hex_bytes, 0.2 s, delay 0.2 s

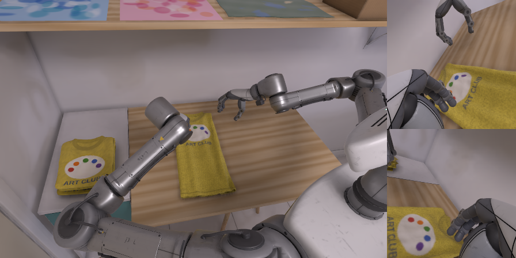R 198 635 767, -19 98 -2, -81 -14 57, 61, tips 12 12 134, 25 90 135, 6 89 135, -11 90 131. L -9 633 595, -3 100 1, -40 0 -91, 61, tips 12 -12 134, 25 -89 136, 7 -90 135, -11 -90 131. Base. Camera 1557, 5 69 72, 100 -7 0

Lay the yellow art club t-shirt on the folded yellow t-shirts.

8C07B28AF7F88409606878008008008008008008008008008008008007E67378927FB7B26A7681800800800800800800800800800800800800800800800
